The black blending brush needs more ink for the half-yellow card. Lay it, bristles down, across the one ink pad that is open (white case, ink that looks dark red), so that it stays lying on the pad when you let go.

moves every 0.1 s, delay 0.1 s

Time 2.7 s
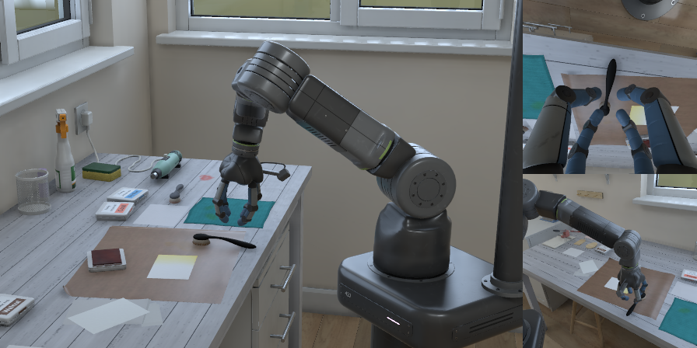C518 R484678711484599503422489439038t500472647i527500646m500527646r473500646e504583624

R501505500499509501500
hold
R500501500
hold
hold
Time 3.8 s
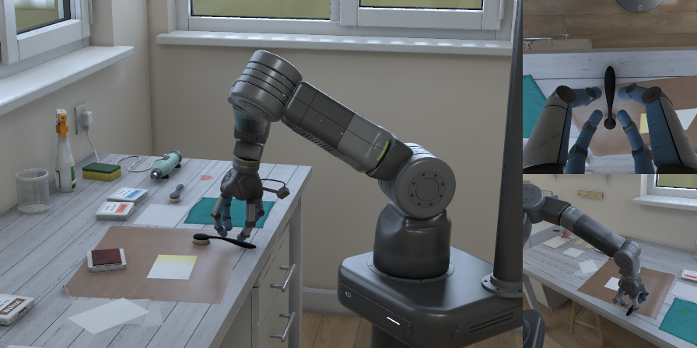C518 R484688711484599504416488448039t500472647i528500646m500528646r472500646e501587627

R500509500
hold
hold
hold
hold
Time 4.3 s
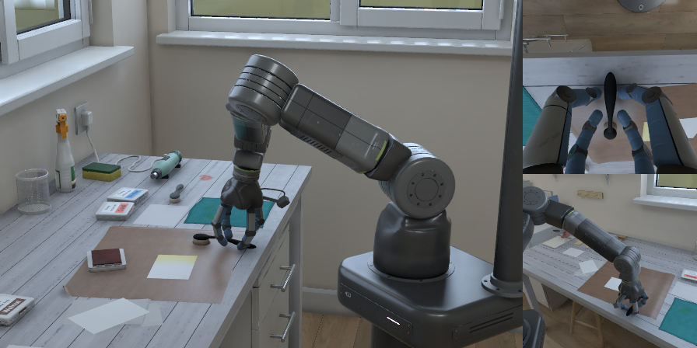C518 R484692711484599504416488448039t500472647i528500646m500528646r472500646e500588627

Rt500505500i496500500m500496500r504500500
hold
Rt500505500i496500500m500496500r504500500
Rt500505500i496500500m500496500r504500500
Rt500505500i496500500m500496500r504500500
Rt500501500i498500500m500496500r504500500
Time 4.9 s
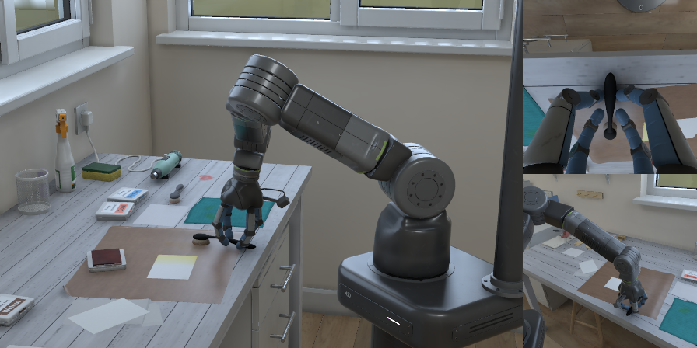C518 R484692711484599504416488448026t500480647i523501647m500522646r478500646e500588627

Ri501499500m500495500r505500500
Rm500495500r505500500
Rm500495500r505500500
Rm500500499r502500500
Rt500507497i490500496m500492496r507500496
Rt500513494i481500492m499484491r516501491
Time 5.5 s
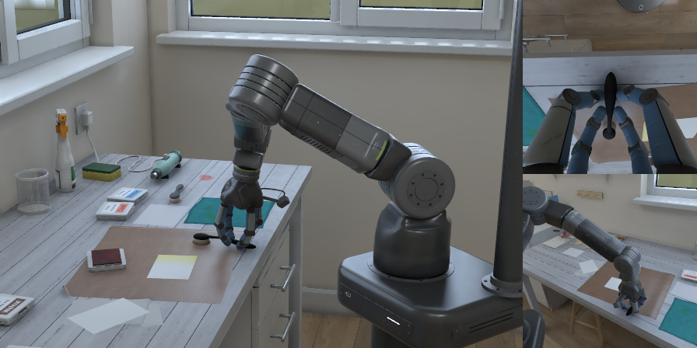C518 R484692711484599504416488448024t500478647i524500647m501518647r482499647e500588627

Rt500515493i479500490m499481490r518501490
Rt500511495i486498494m498484492r514502493
R500499500t500504498i497495499m497493497r504503498
R500495499t500501500i502494501m495498499r499505500
R496488497i501493500
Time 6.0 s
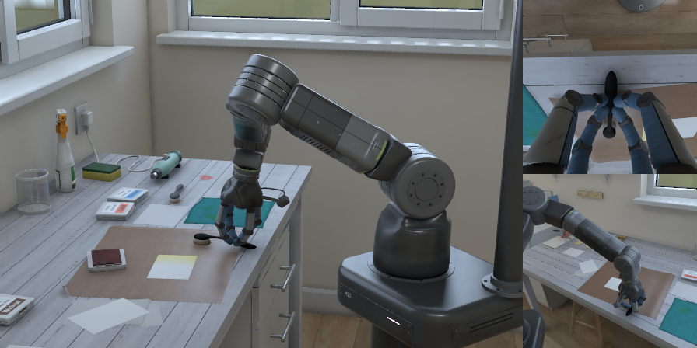C518 R484691711484599504416488447012t500485644i515503644m503513644r489498643e500588627

R489479494t500501500r500506500
R478472489501502500500t500502499i498495499m496497499r503504499
R465469482501503500500t500503498i496496498m496496498r504504498e505498474
R454471475500506500500t500504498i494496498m496494498r506503498
R447475471500509500500t500505498i493496497m495493497r507503497
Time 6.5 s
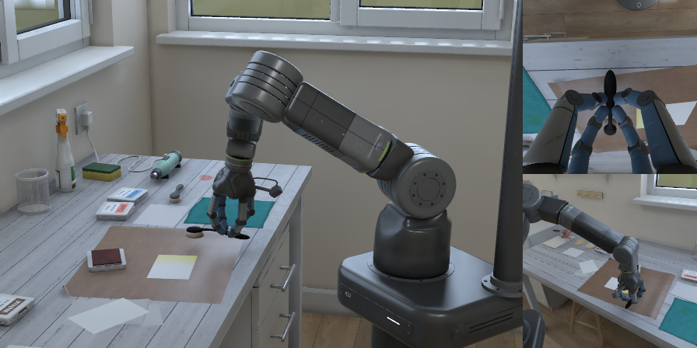C518 R477682707484599505415488449014t500484645i518501645m501514644r487500644e502586620

R443480469500512501500t500505497i492496496m495492496r508503496
R441484468501514501500t500506497i491496495m495491495r509503495
R441489467500514501500t500507497i490496495m495490494r510503494
R440493467500514501500i488496494m495488493r511503493
R440496467500514501500t500508496m494487493r512503493
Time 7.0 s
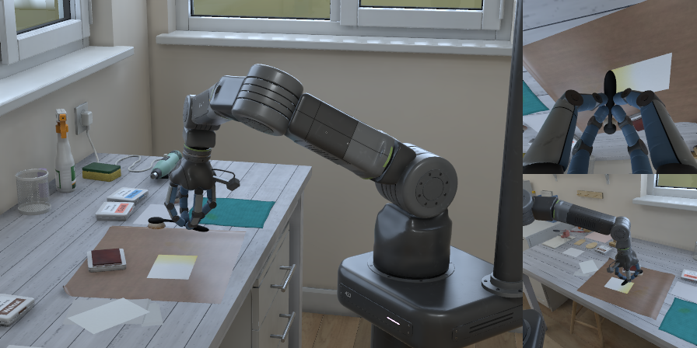C518 R454675696484598508407488464013t500484645i517501645m501513645r487500644e501592610

R440499467500514502500i486496492m494486492r514504492
R443503469501514502500t500509495i485496492r515504492
R448507471501514502500t500510495i484495491m494484491r516504491
R457510476500515501500m494483490r517505490
R466513481500515501500t500510494i484498490m499483489r517501489
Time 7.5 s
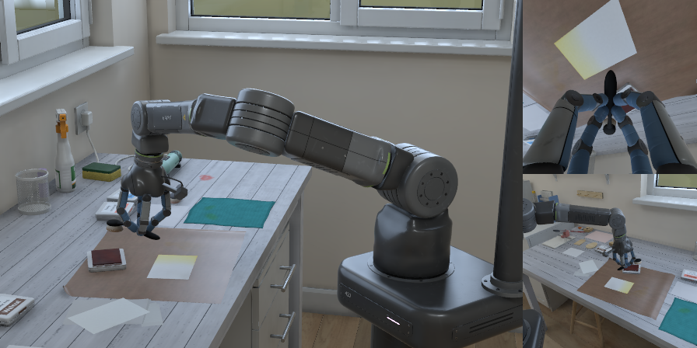C518 R431675684485598512402487483011t500485644i516502644m501513644r488499644e498601607

R476513487500513501500
R485513492500510501500
R493509497500507501500t500508496i486496492m495486491r514504492
hold
hold
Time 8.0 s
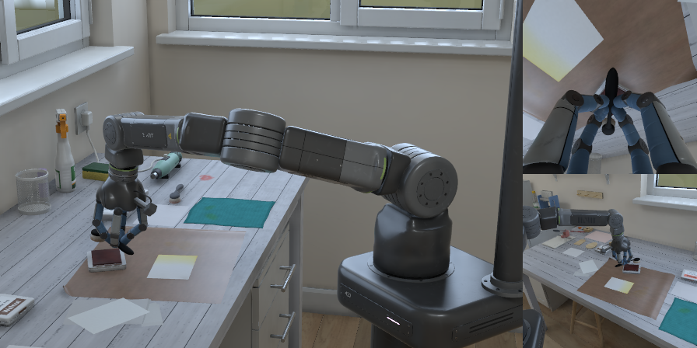C518 R423680680486598514401486498008t500487643i515504643m504511643r490497643e496606607

R500501500i486494492r514505491
hold
hold
R499507501501498500500
R497513502501497499500i486493492m494486491r514506491
R497517502502496499500
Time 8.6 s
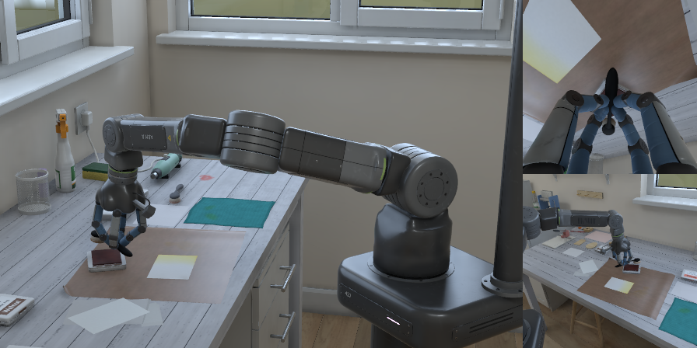C518 R423681680486598514401486498008t500487643i515504643m504511643r490497643e495607607

R497517501502495499500
R498514500
R499510500i486492492m493486491r514507491
hold
R500503500
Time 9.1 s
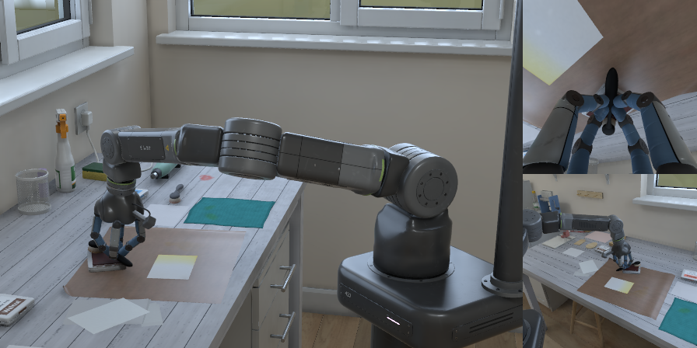C518 R422687680486598516401487493008t500487643i515504643m504511643r490497643e495610607

hold
Ri486491492r513508491
hold
Ri486490492m492486492r513509492
Rt500504498i493497496m497493496r507503496
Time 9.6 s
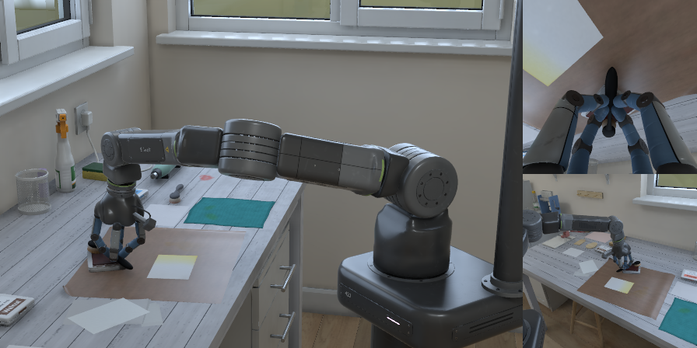C518 R422687680486598516401487493008t500487643i515503643m504511643r490497643e495610607

Rt500501500i500500499m500499500r501500500
Rt500499500i501500500m500501500r499500500
Rt500498500i502500500m500502500r498500500
Rt500497500i502500500m500503500r497500500
Rt500497500i503500500m500503500r497500500
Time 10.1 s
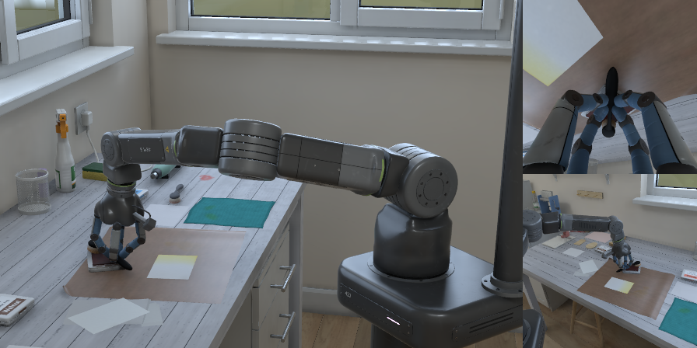C518 R422687680486598516401487493011t500485643i517504644m504512643r489497643e495610607

Rt500489502i510498502m498514502r486501502
Rt500487502i513497502m497516502r483502502
Rt500488502i511497502m497514503r485503503
Rm498509502r490502502
Rt500497501i503499501
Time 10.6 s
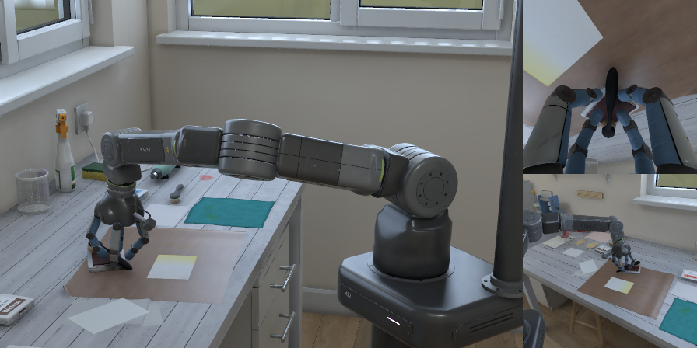C518 R422688680486598516401487493041t500471646i529501646m501528646r473499646e495610607

Ri502499501r497501501
R500496500
R500490500t500499500
R502476499
R505460498
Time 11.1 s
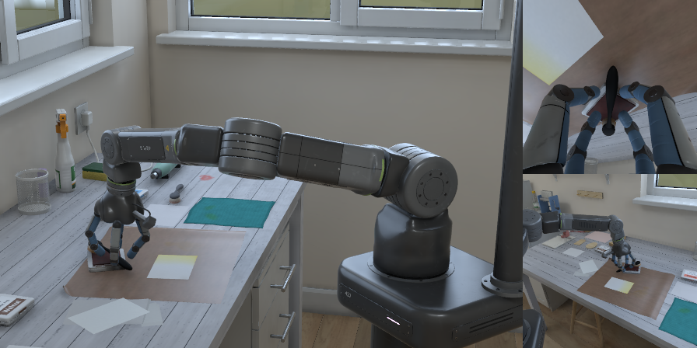C518 R422685680486598516401487493046t500469646i531500647m501531646r469500647e495609607

R511446497
R519440495
R523444494
R523456494
R518472495
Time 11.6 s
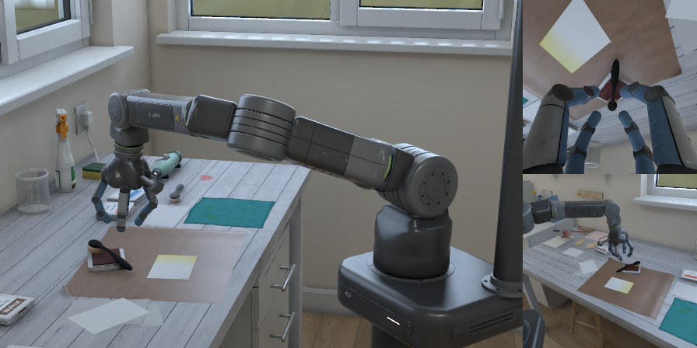C518 R429662678486598516401487493046t500468646i531500647m501531646r469500647e501597603

R511486497
R506494499
hold
hold
hold
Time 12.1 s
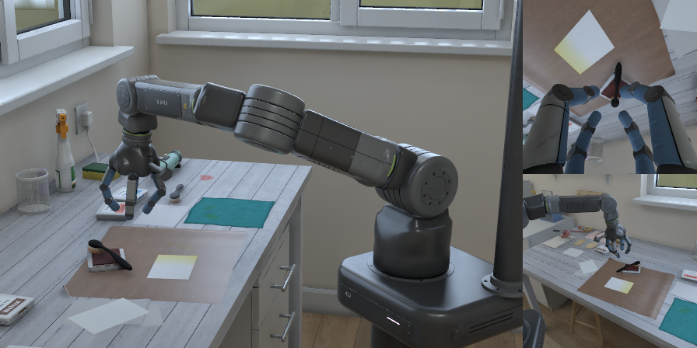C518 R431660677486598516401487493046t500468646i531500647m501531646r469500647e503595601

hold
hold
hold
hold
hold
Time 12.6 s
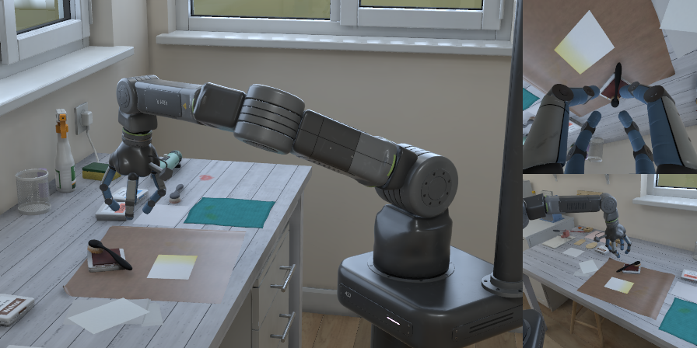C518 R431660677486598516401487493046t500468646i531500647m501531646r469500647e503595601

hold
hold
hold
hold
hold
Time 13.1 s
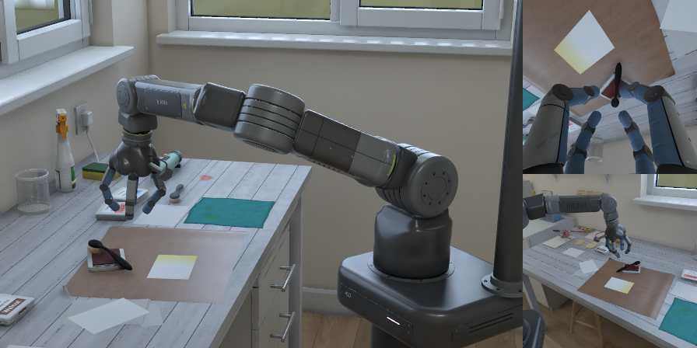C518 R431660677486598516401487493046t500468646i531500647m501531646r469500647e503595601

done
